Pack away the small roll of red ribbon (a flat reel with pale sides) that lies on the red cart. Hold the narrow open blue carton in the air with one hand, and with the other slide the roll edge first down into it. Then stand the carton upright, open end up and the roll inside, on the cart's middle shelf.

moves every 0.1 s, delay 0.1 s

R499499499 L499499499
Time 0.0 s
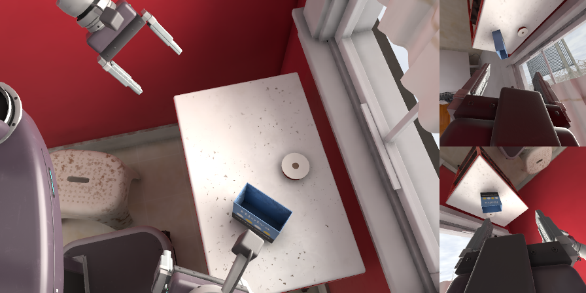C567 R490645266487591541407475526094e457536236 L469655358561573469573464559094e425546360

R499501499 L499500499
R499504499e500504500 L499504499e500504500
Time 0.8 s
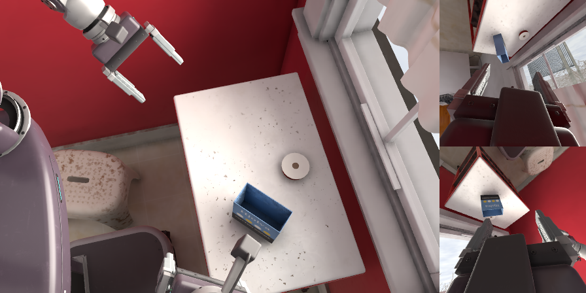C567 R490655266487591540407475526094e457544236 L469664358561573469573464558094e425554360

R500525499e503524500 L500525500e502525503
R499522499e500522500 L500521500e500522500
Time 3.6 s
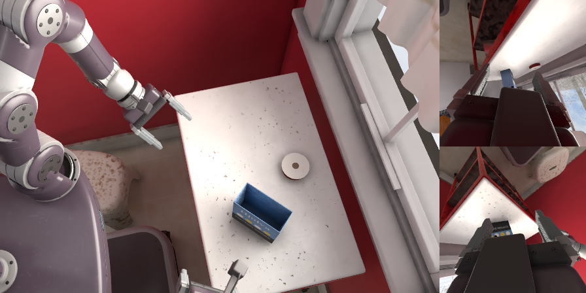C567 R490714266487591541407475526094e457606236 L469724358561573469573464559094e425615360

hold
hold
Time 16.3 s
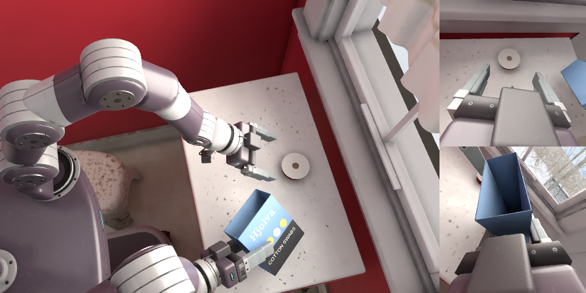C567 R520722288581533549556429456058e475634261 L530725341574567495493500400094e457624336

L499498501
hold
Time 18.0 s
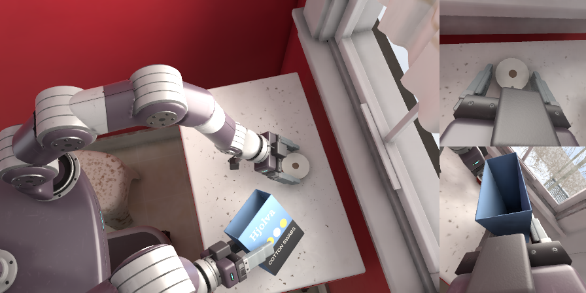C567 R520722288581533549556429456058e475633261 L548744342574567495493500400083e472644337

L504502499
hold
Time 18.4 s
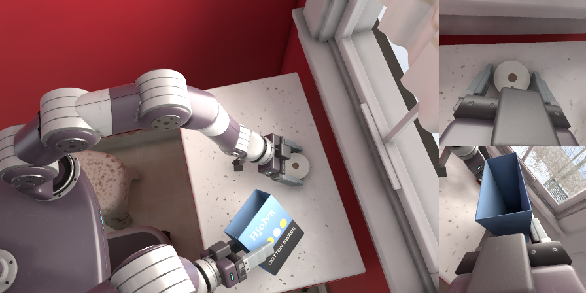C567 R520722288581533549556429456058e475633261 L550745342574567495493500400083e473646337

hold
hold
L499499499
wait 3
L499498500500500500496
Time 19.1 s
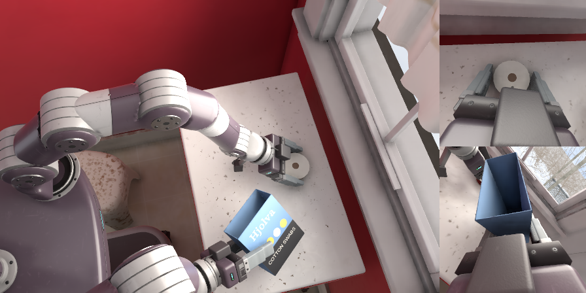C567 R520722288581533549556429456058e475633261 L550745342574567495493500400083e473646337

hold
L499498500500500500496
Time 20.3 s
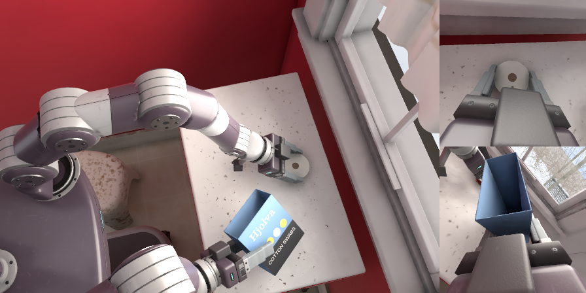C567 R520722288581533549556429456058e475633261 L550745342574567495493500400067e473646337

hold
hold
L498496499
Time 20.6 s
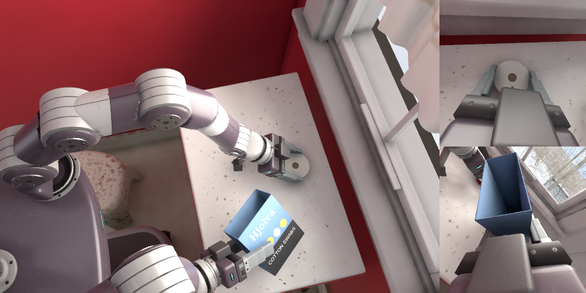C567 R520722288581533549556429456058e475633261 L550745342574567495493500400067e473646337

L497492500
L494484500501500500500
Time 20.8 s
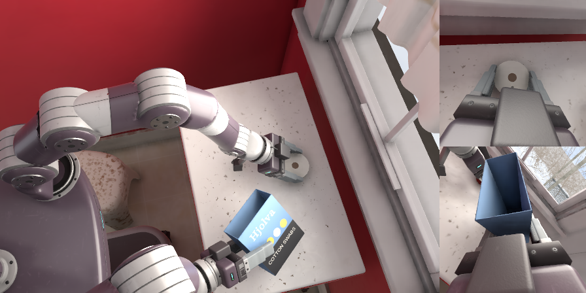C567 R520722288581533549556429456058e475634261 L550744342574567495493500400067e473646337

L490478500503500501500
L484472499506499502500
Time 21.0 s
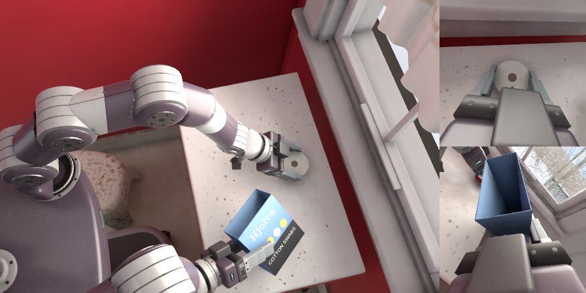C567 R520722288581533549556429456058e475634261 L548741342574567496493501400067e471643337

L478468498509499504500
L472466496510500506500
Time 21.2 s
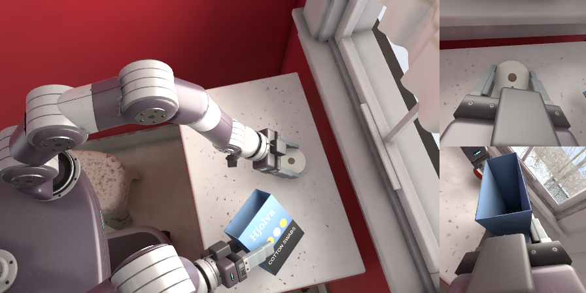C567 R520722288581533549556429456058e475634261 L545735342573568500494506400067e468637335

L468466494510501508500
L466466490508503510500
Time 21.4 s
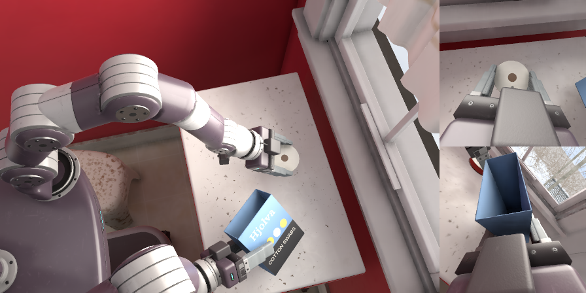C567 R520722288581533549556429456058e475634261 L539728341570571505493513401067e463630333

L466466486505505512500
L466465481503506513500
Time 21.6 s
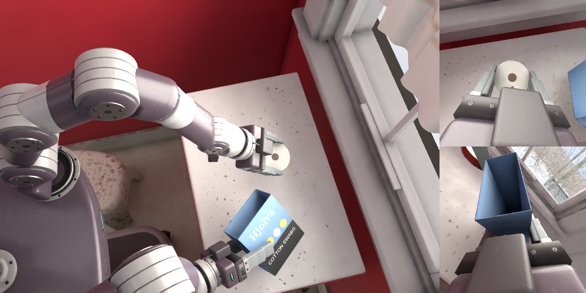C567 R520722288581533549556429456058e475634261 L532721339565576507490518402067e456622330

L467466477502508514500
L470466472501510515500
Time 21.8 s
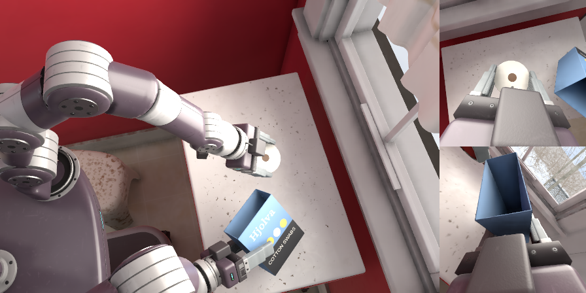C567 R520722288581533549556429456058e475634260 L525714336558581506484518403067e449615328

L473467468501511515500
L476469463501513515500
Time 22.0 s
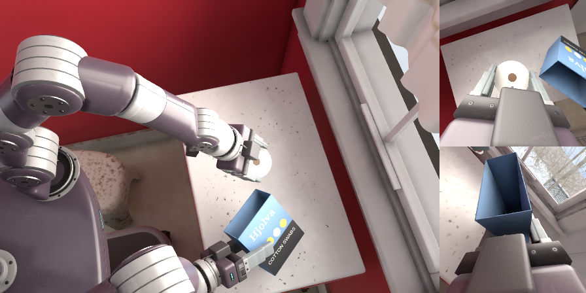C567 R520722288581533549555429456058e475634261 L519707330550586503475517405067e442609326

R499499500500500501500 L479470460501515515500
L484472458499516514500
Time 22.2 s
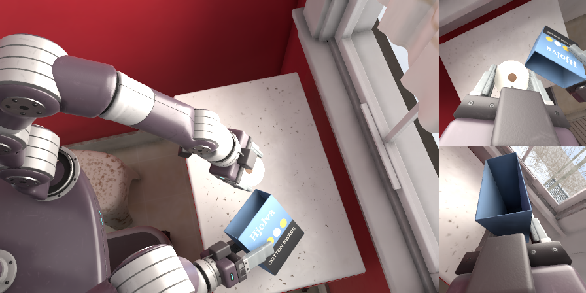C567 R520722288581533549556429456058e475634261 L515700323541591500465516408067e436606323

L487475457497517514500
L491480461496515512500
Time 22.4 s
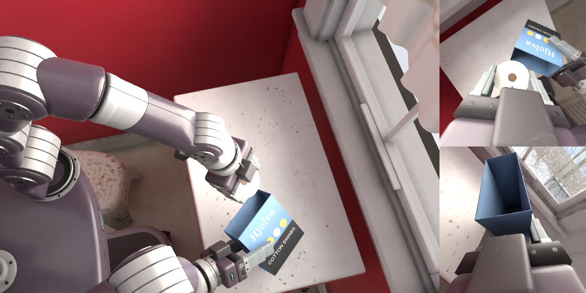C567 R520722288580534549556430456058e475633260 L512695314532595496454511412067e434604321

L494484468496513509500
L496489478497509506500
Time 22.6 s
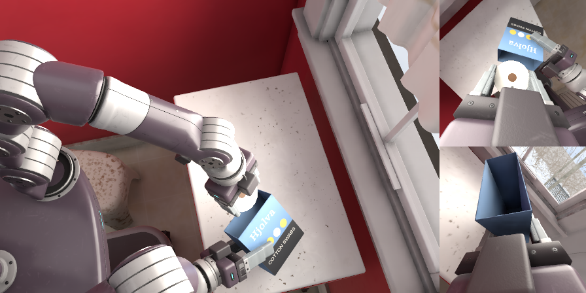C567 R520722288580534549556430456058e475633260 L510691307523597491444505417067e435604320

L498493486497506504500
L499497493
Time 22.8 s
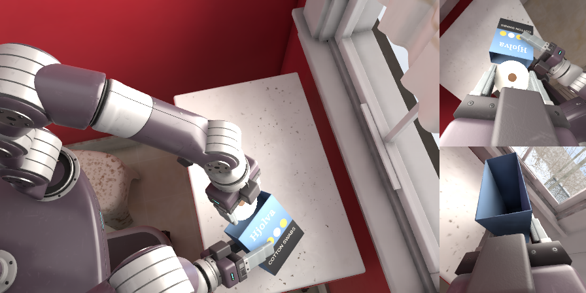C567 R520722288580534549556430456058e475633260 L510689303519597488439502420067e436604319

hold
hold
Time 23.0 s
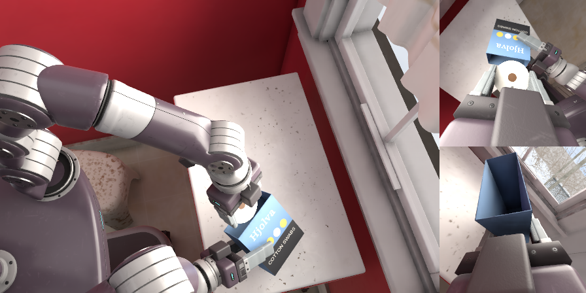C567 R520722288580534549556430456058e475633260 L510689302517597486438500421067e437604319

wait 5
L498502501
L498507503
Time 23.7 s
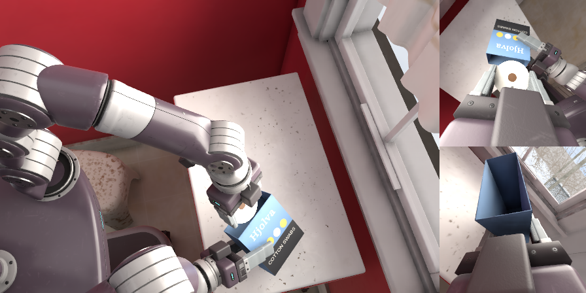C567 R520722288580534549556430456058e475633260 L510689302517597486438500421067e437604319

L497514507501500499500
L496520510
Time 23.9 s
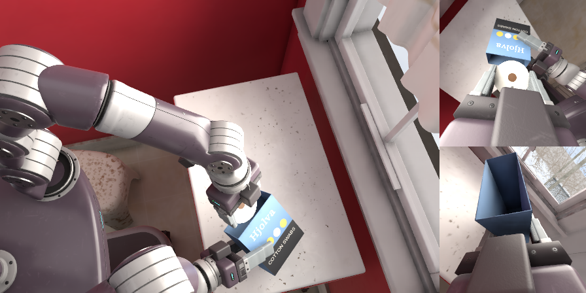C567 R520722288580534549556430456058e475633260 L509690302518597486438500421067e437605319

L497524510501500498500
L499525508
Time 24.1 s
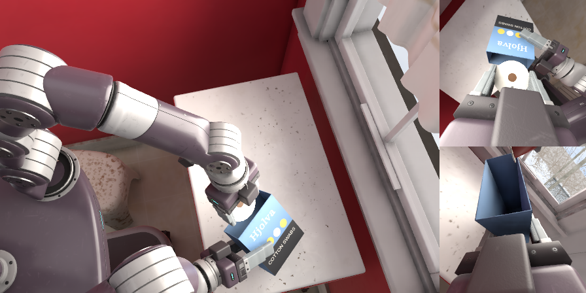C567 R520722288580534549556430456058e475633260 L509695304518597487438501421067e438605319

R499499500 L503522502
L507520497
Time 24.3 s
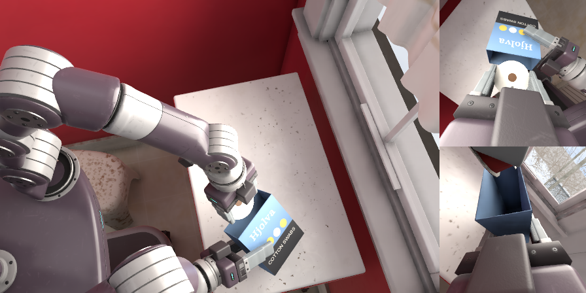C567 R520722288580534549556430456058e475633260 L509700306519597487438502421067e439606319

L509517494
L509514493
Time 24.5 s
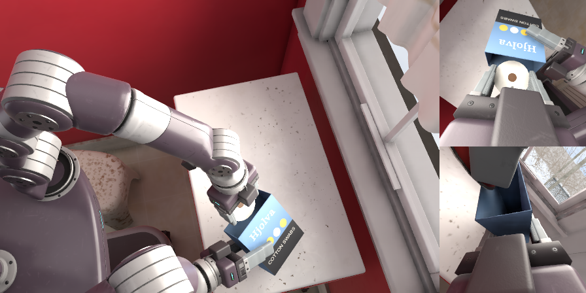C567 R520722288580534549556430456058e475633260 L510705306519597487438501421067e443608319

L507510493
L506507494
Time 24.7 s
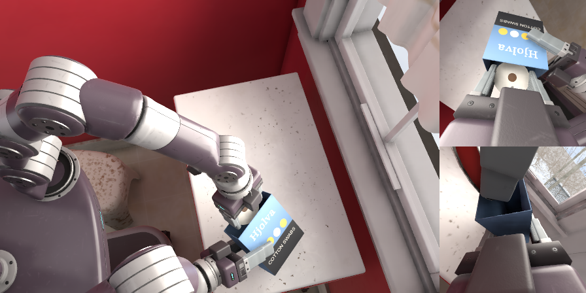C567 R520722288580534549556430456058e475633261 L512708304519597487438502421067e446610318

L504505496
L502503498500500500512
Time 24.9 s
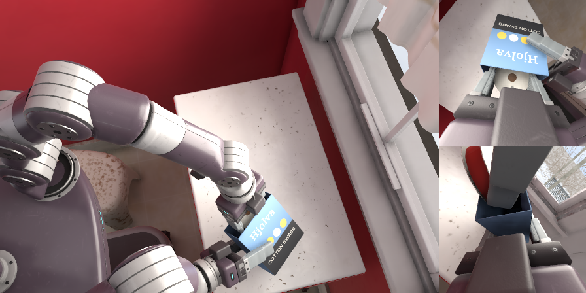C567 R520722288580534549556430456058e475633261 L514710303519597487438502422067e447612317

hold
L499499500
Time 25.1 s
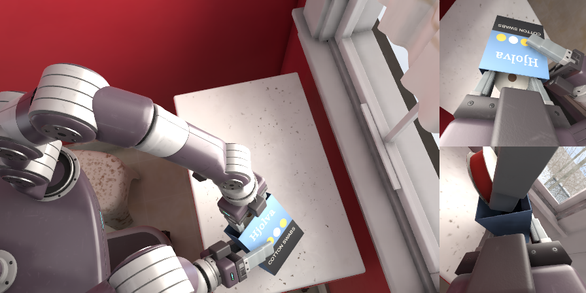C567 R520722288580534549556430456058e475633260 L515711303519597487438502422077e448612317

hold
hold
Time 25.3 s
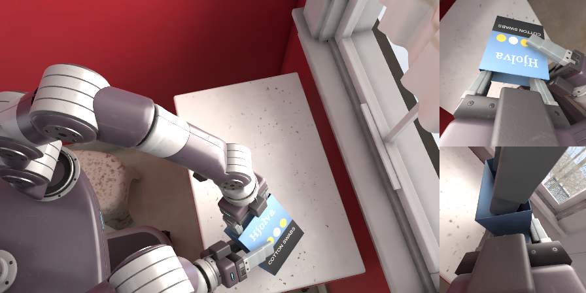C567 R520722288580534549556430456058e475633260 L515711303519597487438502422079e448612317

hold
L497497501
L495494503
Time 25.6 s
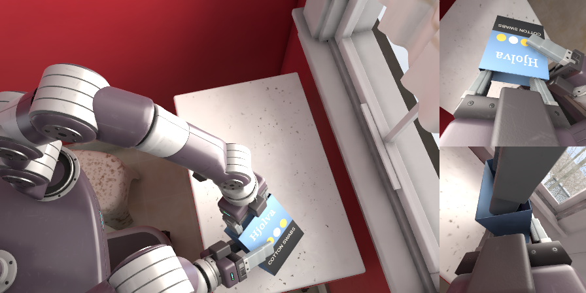C567 R520722288580534549556430456058e475633260 L515711303519597487438502422079e448612317

L490489507
L486486510
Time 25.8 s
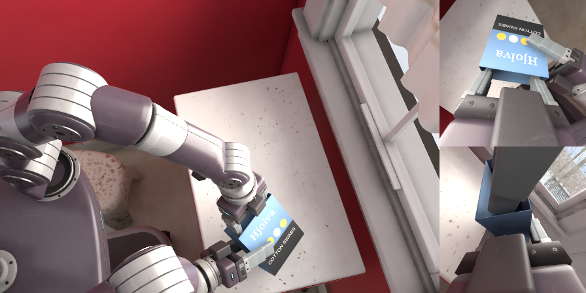C567 R520722288580534549556430456058e475633260 L514710303519597487438502422079e447612317

L480487515500500499500
L475491520499500499500
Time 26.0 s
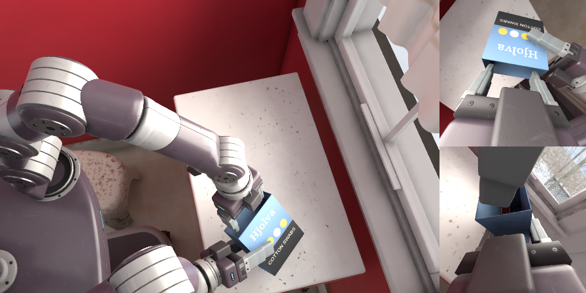C567 R520722288580534549556430456058e475633260 L511707305519597487438502421079e444609319

L471499525498500498500
R498499500 L469507528498500498500e481491512
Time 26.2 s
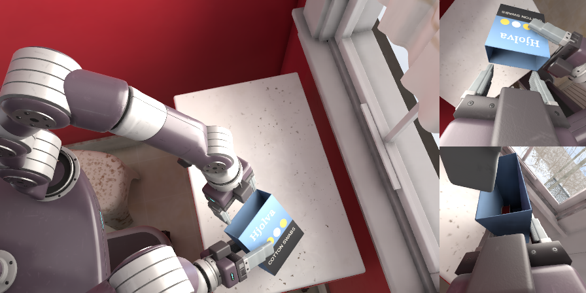C567 R520722288580534549556430456058e475633260 L506705309520597486438502421079e439607321

R496499501 L466516531498500497500e485494513
R493500502501499502500 L465521533498500497500e487498514
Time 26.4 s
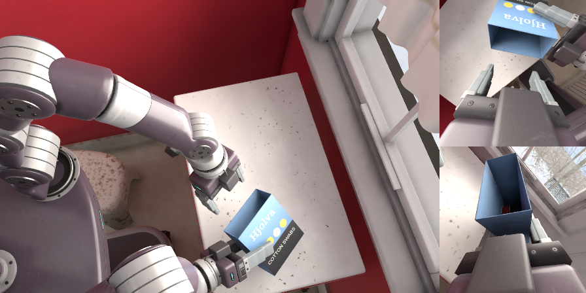C567 R520722288580534549556430456058e475633261 L500706315522596484438501422079e435605323

R484501503502496506500 L464524534498500497500e490503515
R474501505503493509500 L464524534498500497500
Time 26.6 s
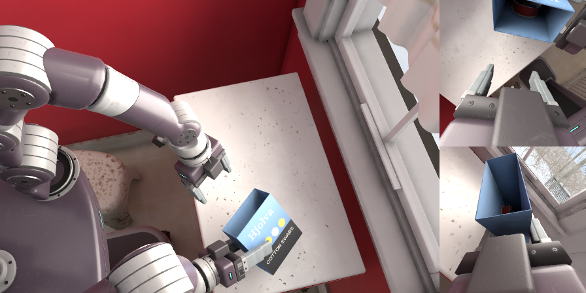C567 R519722289580534550557431456058e475633261 L493711321524595482438501422079e432604326

R461501507505490513500 L464524534498499497500
R452502510507488516500 L464524533499499497500
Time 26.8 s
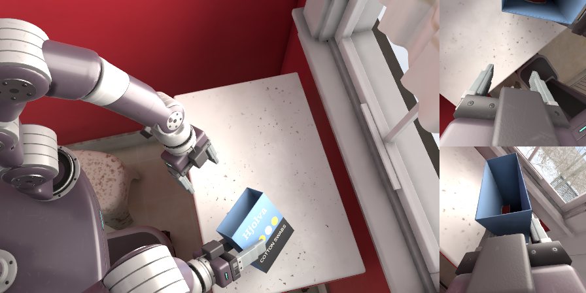C567 R514722290575538554563435458058e473631260 L485716328527594479438501422079e430606330

R445503511507486519500 L464525533499500497500e495513521
R441503512507484520500 L464525533498500497500e499512526
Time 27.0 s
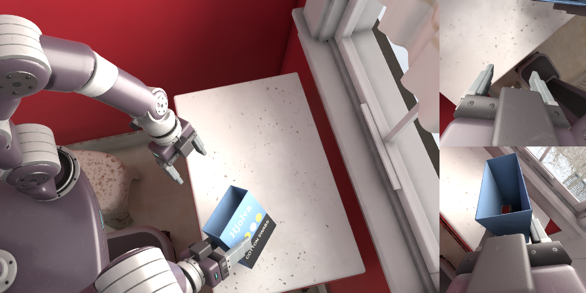C567 R504722292566543561573445460058e471629259 L478721335529593478438501421079e427608333

R441502511508484520500e499496495 L464525533498500497500e496516528
R441503511508484520500 L465525533498500497500
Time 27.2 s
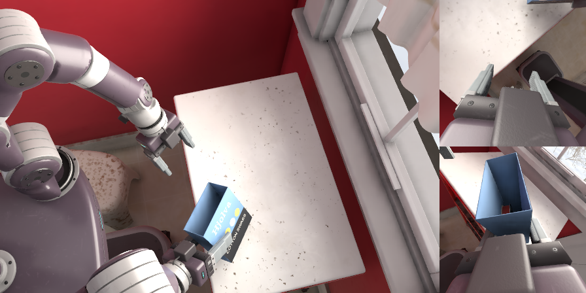C567 R495723293556547568581454464058e470627258 L472725340531592476438501422079e427611338

R445507511507485519500 L466523532498500498500
R452513510506487517500 L468521529498500498500
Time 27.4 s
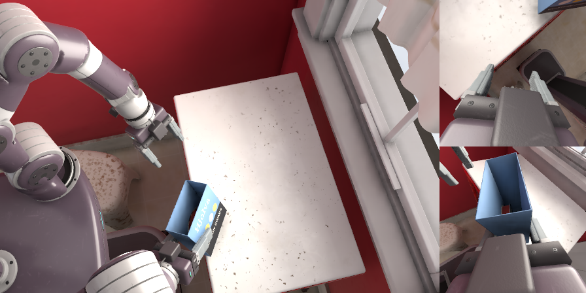C567 R480724296538551577592472473058e470627258 L463731349534590474438501422079e425615344

R462523509505490513500 L474518524499500498500
R473532509504492510500 L480514519499500499500
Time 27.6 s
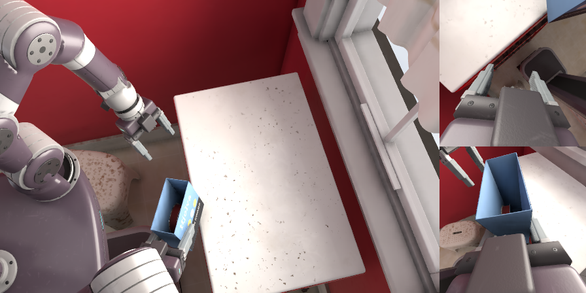C567 R470726299524551582597485481058e472630259 L457736355536589472438500422079e423619351

R483543509503495507500 L488508512
R491549508502497504500 L494504506500500500500
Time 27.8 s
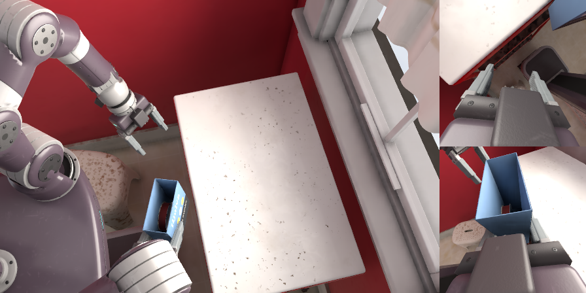C567 R464732301516550585599492486058e475639263 L452739359537588471438500422079e421622356

R495553507501498502500
R497554506500499502500 L499500500
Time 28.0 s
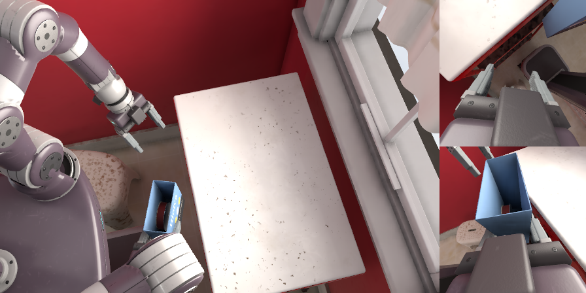C567 R463742303512549586599496488058e479651267 L451740360537588471438500422079e420623358

R497555506500499502500
R497554506500499502500
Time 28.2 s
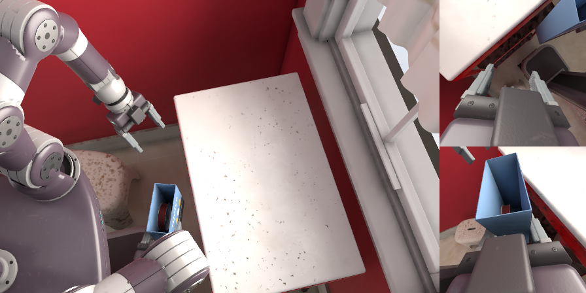C567 R462754305511548587599497489058e480663270 L451740361537588471438500422079e420623358

R497553506500499502500
R498551506
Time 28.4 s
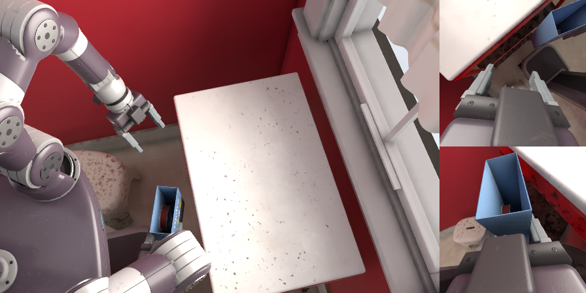C567 R461765306509548587600499490058e480675272 L451740361537588471438500422079e420623358

R498544505500499501500e484537497 Le500500501
R498535504500499501500
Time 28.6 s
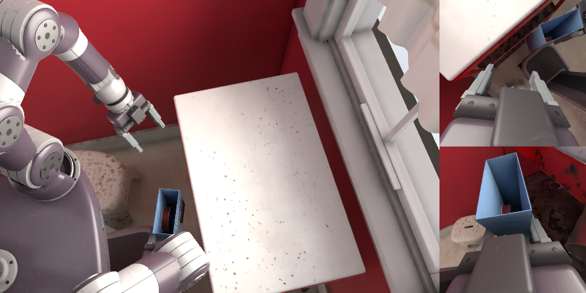C567 R461776308508548588600500491058e479685274 L451740361537588471438500422079e420623358

R498523502
R499515501
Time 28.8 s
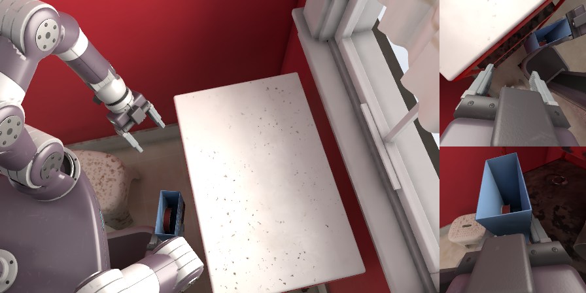C567 R461784309507547588600501492058e475691272 L451740361537588471438500422079e420623358

R499507500
hold
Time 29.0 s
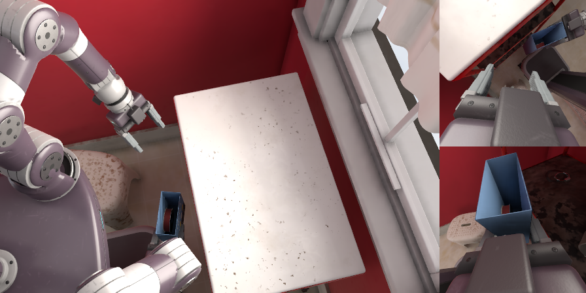C567 R460787309506548588600501492058e474694272 L451740361537588471438500422079e420623358

hold
hold
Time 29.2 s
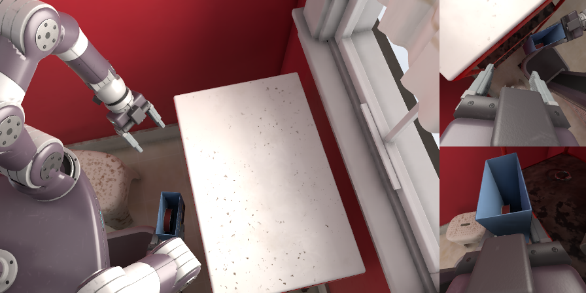C567 R460788309507548588600501492058e474695272 L451740361537588471438500422079e420623358

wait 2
R500499499
R501499499 L500499498
hold
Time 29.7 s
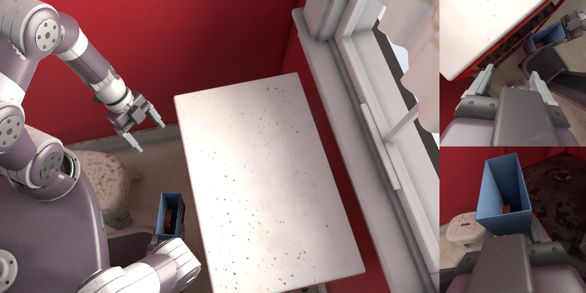C567 R460788309507548588600501492058e474695272 L451740361537588471438500422079e420623358

R500499499
hold
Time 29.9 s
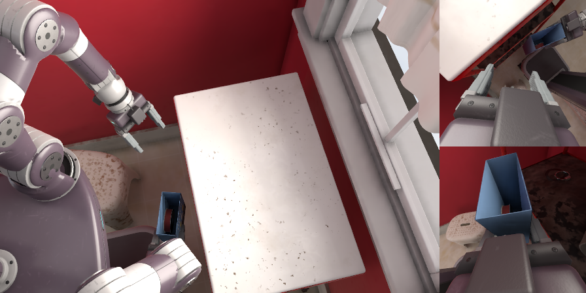C567 R461788309507548588600501492058e475695272 L451740360537588471438500422079e421623358

hold
R503500503500502500500
R507500509500504500500
R515501518501509500500
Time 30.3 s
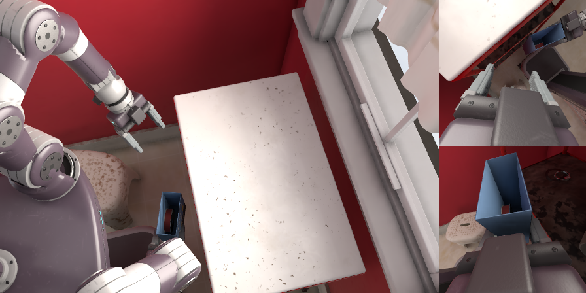C567 R461788310507548587600501491058e474695273 L451740360537588471438500422079e420623358

R522501526501513500500
R528502533500517500500
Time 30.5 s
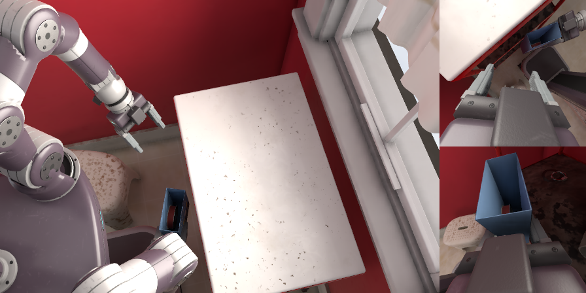C567 R464788313512548587599501486058e472695276 L451740360537588471438500422079e420623358

R532502537500519500500
R533502538500520500500
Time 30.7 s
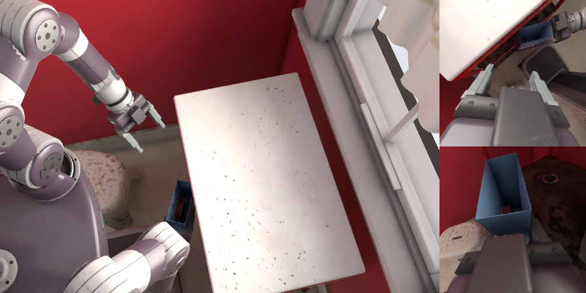C567 R470789320522548585597501475058e468694282 L451740360537588471438500422079e421623358

R533502538500520500500 L499499499
R533503537500521500500
